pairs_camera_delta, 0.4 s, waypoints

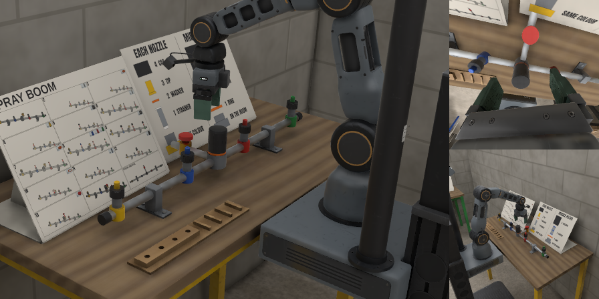R -41 -100 1763, -5 91 41, 21 -39 90, 86. Base. Camera 798, 5 -91 -41

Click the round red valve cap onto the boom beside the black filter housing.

position x=+46 y=-27 z=-46 rotation rx=-0.2 ry=+0.1 rz=-0.2 grip=+8
